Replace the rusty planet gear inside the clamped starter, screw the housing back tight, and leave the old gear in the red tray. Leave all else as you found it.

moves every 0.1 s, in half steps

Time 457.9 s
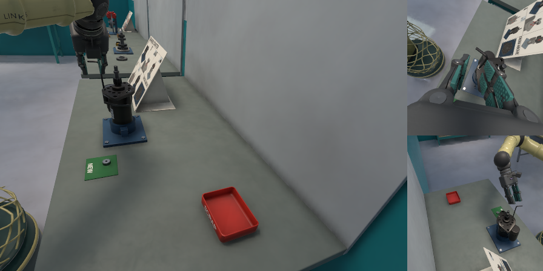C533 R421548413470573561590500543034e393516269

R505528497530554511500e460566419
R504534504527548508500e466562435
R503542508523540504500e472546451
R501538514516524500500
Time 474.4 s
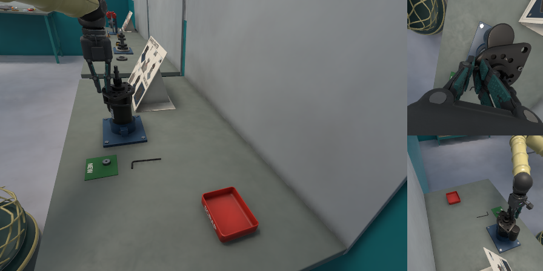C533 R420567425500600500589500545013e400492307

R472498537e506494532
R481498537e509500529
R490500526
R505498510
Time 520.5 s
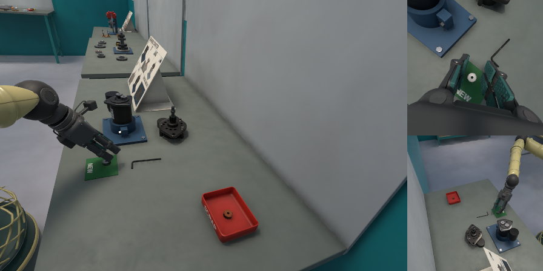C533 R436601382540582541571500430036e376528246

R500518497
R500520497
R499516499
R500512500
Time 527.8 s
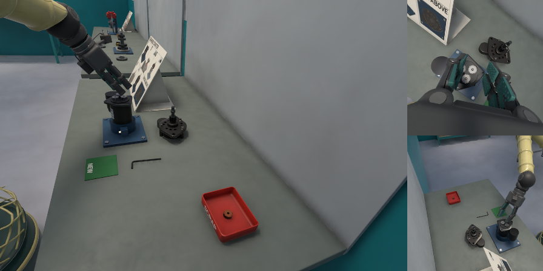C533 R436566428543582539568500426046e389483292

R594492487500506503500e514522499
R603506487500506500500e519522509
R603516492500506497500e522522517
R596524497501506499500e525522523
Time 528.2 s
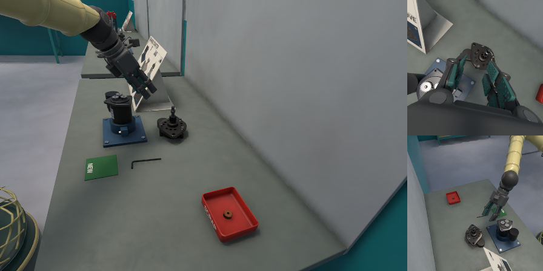C533 R458567425543582537565500424046e393488294

R582534501500504500500e527522527
R564538503e524520527
R540534509500502497500e517516523
R522526509
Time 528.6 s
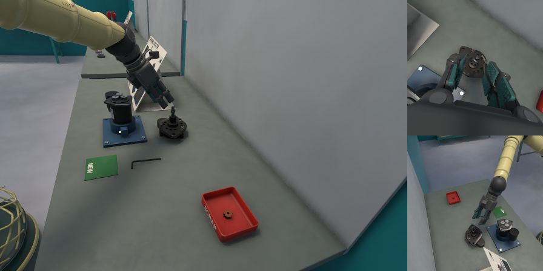C533 R470575426544582536563500423046e398493299

R509514505
hold
hold
hold
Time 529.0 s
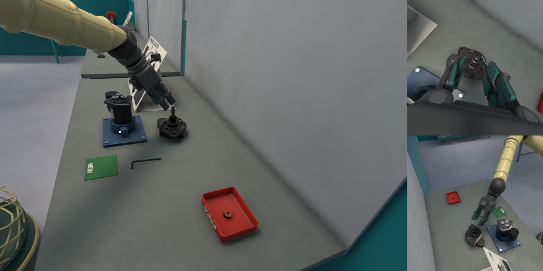C533 R471576427544582536563500422046e398493301

hold
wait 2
R509516508500500500492
R519534517
R524546521
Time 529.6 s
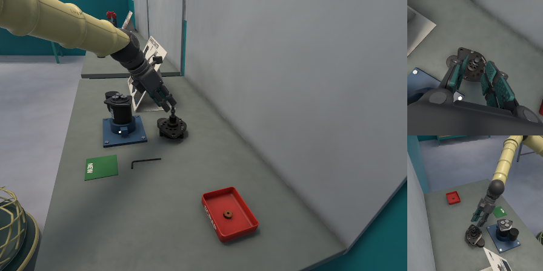C533 R472578428544582536563500422038e400494304

R524544518
R522542517e520522529
R524540518e520522526
R519538517e517518526
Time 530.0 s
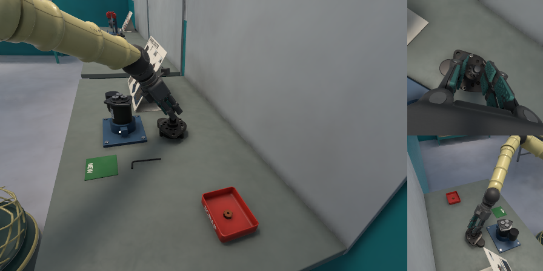C533 R478588432544582536563500422038e404499310

R516528515e513514522
R507514507
hold
R500498500
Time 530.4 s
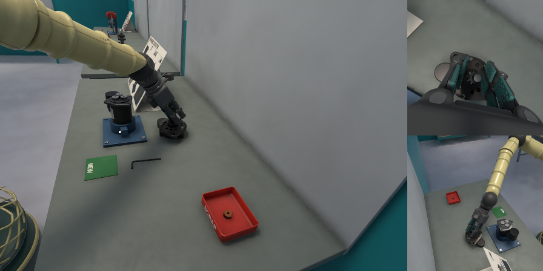C533 R481594434544582536563500422038e406500313

hold
R499500501500500500462
hold
hold
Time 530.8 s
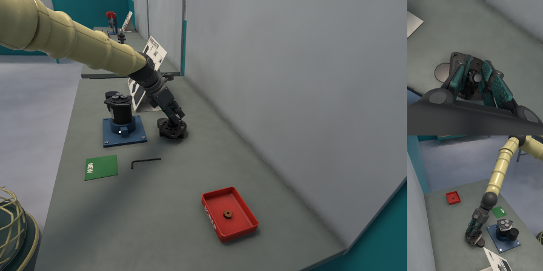C533 R481594434544582536563500422025e406500313

hold
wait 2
R500484500
R500468500
R497450503
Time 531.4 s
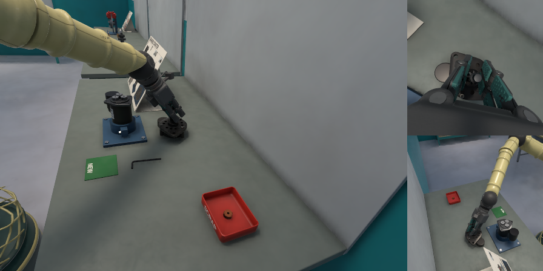C533 R481592434544582536563500422025e406499313

R493436502
R489422501e485480484
R482416500e483478480
R474412499e479470479
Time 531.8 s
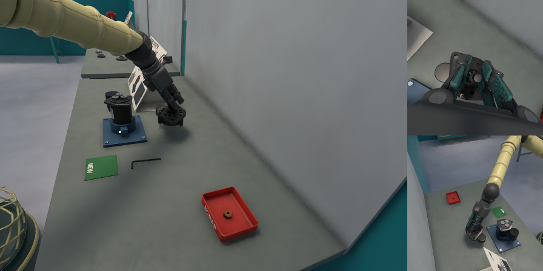C533 R479577434544582536563500422025e402494310

R463410499e476466479
R450414499e472466478
R442422499e470466476
R432432498e470468473
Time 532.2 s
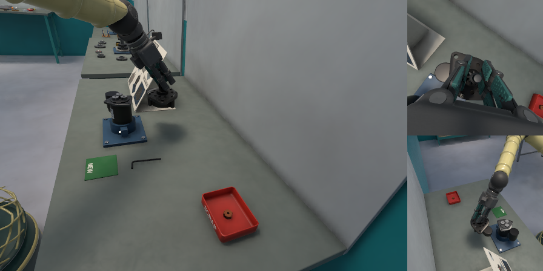C533 R469560434545582536563500422025e396487305

R423440499
R413450498
R409462497
R409476497e475480477
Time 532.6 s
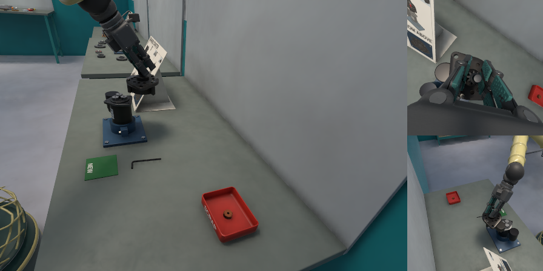C533 R452550433545582536563500422025e389479300

R412488497
R425502497
R438512498
R457518500
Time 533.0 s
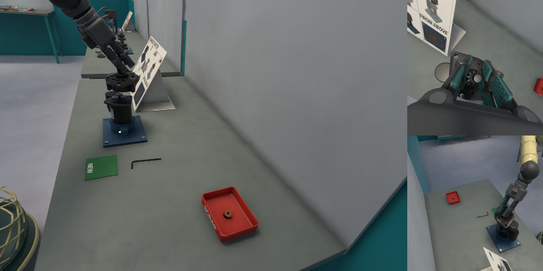C533 R436550433545582536563500422025e385476297

R476518500e505506497
R490510499e505508497
hold
hold
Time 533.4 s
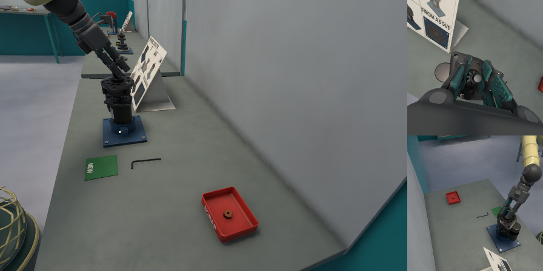C533 R433553432544582536563500422025e386477297

hold
hold
hold
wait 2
R497504500500498503500
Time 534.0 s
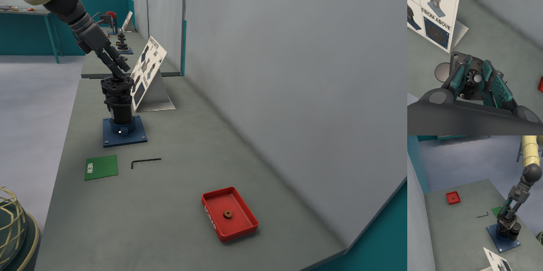C533 R433553433544582536563500422025e386477297

R499514499
R499516499
R497512500
R497508500
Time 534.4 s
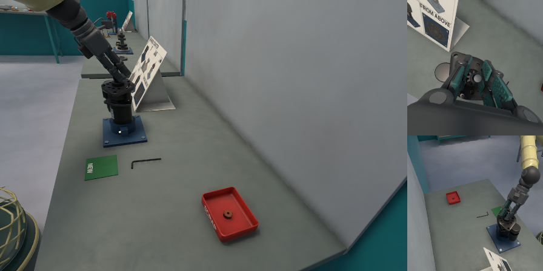C533 R433557432543583536564500423025e387478297

R497506500
hold
hold
R496494499
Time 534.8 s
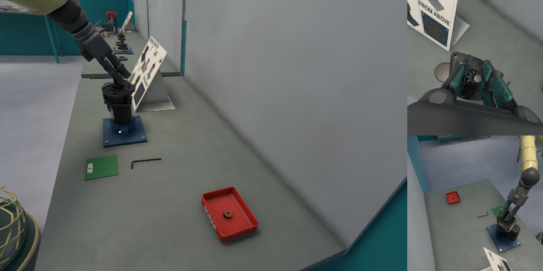C533 R433559432543583536564500423025e387478298

hold
hold
hold
R499496501
R497500500
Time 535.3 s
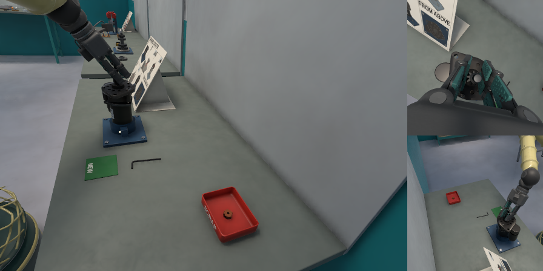C533 R433559432543583536564500423025e387478298

R497502500
R499502499
R497502500
R497504500
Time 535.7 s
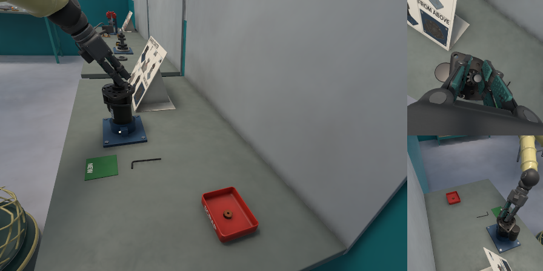C533 R433560432543583536564500423025e387478298

R497504500
R499504499
R499506499
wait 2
R500496500
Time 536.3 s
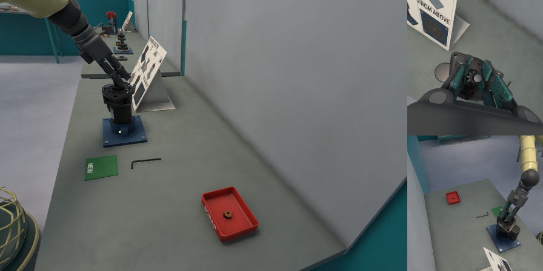C533 R433561432543582536564500423025e387478298

hold
hold
R497496500
R499500501500500500519
hold
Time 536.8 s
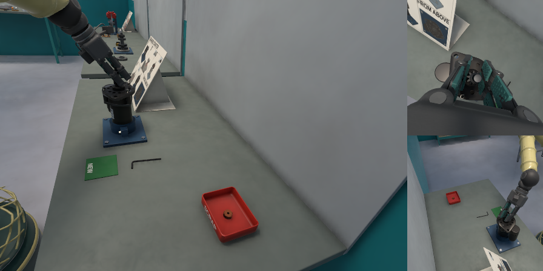C533 R433560432543583536564500423030e387478298

hold
hold
hold
hold
R484500488
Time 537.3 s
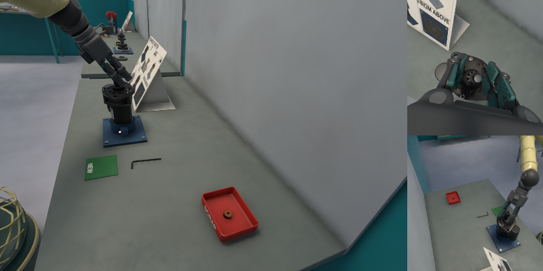C533 R433561432543583536564501423044e387478298

R470500476
R461492468e485502463
R457488467e482504460
R458488468e481502461
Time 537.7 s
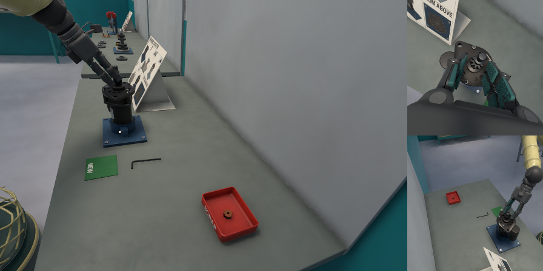C533 R426559426543582537564500423044e384478291

R463490472e484502467
R479492484
R493498496
hold
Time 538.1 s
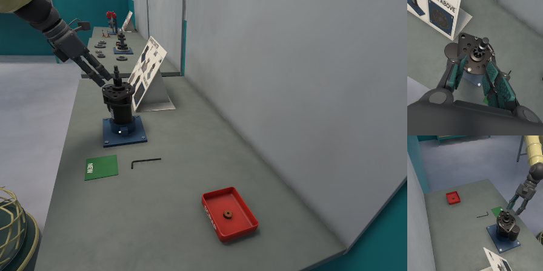C533 R421558422543582537564500423044e382479286

hold
R489494504495482506467
R478490507487464512500
R474494514481448515500e520526502
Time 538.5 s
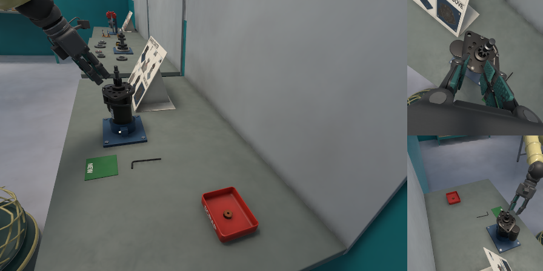C533 R418557423535586537573500432023e382480285

R477500523478438515500e535534518
R482506524475434516500e540528536
R486506525474432514500e540518551
R489506525472432510500e538510566
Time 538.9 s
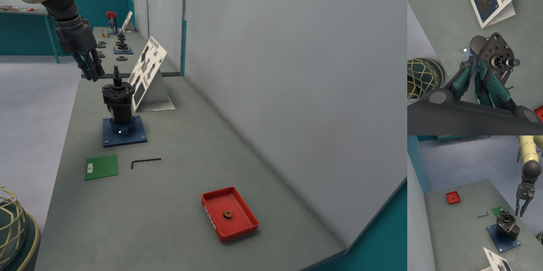C533 R414558427509595531596499474011e390485292

R496508523471434506500e534504573
R501512520470432500500e530500578
R507514519473434497500e526500576
R512516516476442494500e520498568
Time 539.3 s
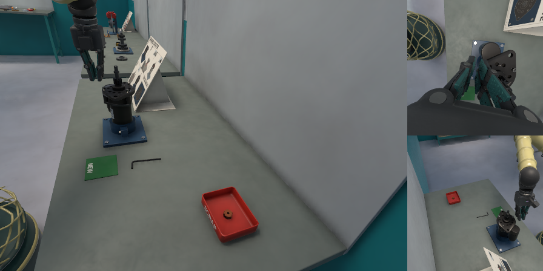C533 R414560432498599510597500524011e396485308

R516518512480454493500e516500554
R512524505488472495500e512504532
R507524501
R501516499
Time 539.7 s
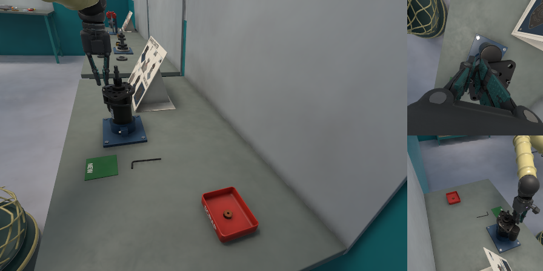C533 R417565433500600500589500545011e399486316

R499504499500500500500
hold
hold
hold
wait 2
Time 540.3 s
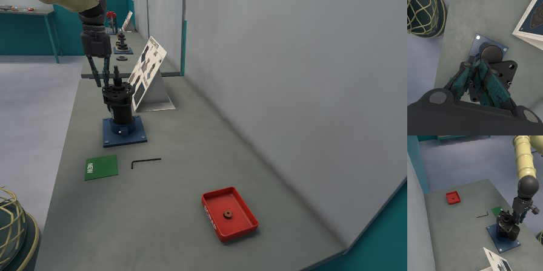C533 R417566433500600500589500545011e399486316

R504504493
R506508484
R504504480
R500500479
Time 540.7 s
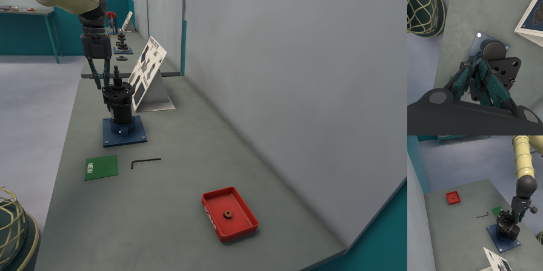C533 R418567430500600500589500545012e399487313

R504500471
R511500464
R512500460e498514466
R513500461e498516466
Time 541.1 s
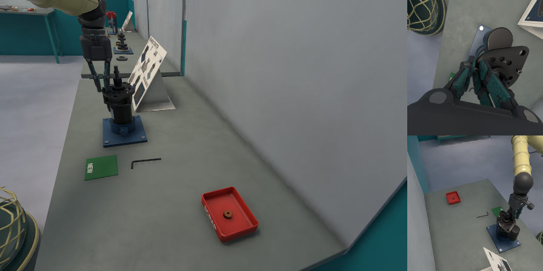C533 R421567424500600501589499546013e398489307

R517500469
R513500479
R507498498
R501498517
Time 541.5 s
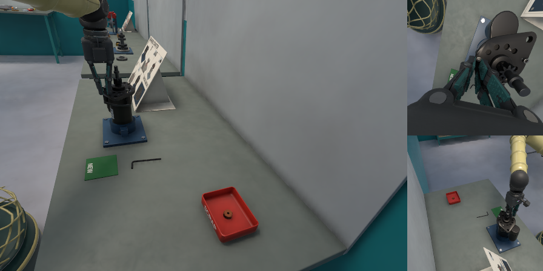C533 R424567420500600501589500545011e398490304

R493500529
R487500536
R485500541
R484500539e506494532
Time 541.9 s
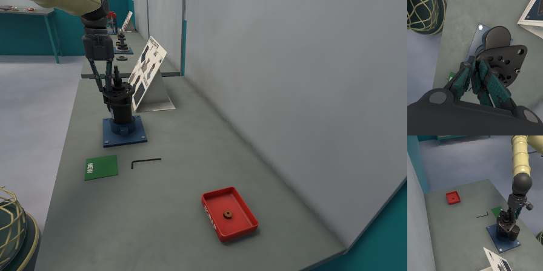C533 R421567426500600499589501545012e398488310

R482500532e504498522
R484500521
R490500502
R495500485
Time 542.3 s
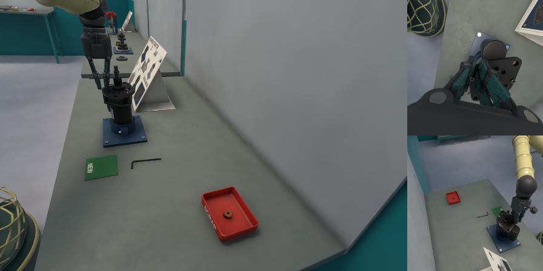C533 R418567430500600500589500545012e399487314

R504500471
R511500464
R512500460
R513500461e498514466
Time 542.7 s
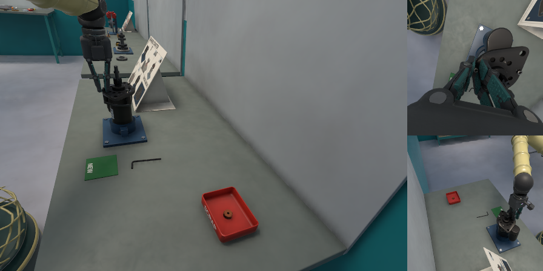C533 R420567425500600501589499546013e398489307

R517500469
R514500475
R508498497
R501498517
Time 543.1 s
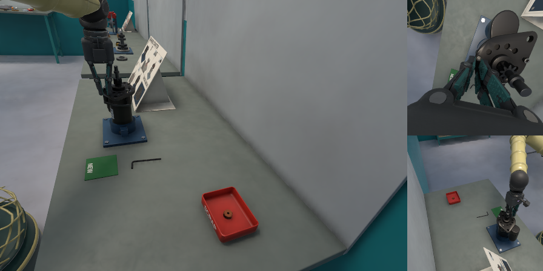C533 R424567420500600501589500545011e398490304

R493500529
R487500536
R485500541
R484500539e506494532
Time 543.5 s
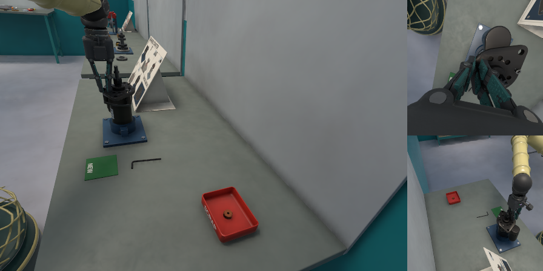C533 R421567426500600499589501545013e398488310

R482500532e506498521
R484500521
R490500499
R496500483
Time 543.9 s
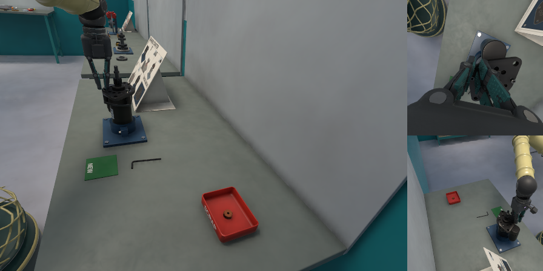C533 R418567431500600500589500545011e399487313

R507502477
R512502481
R508502499
R503502518
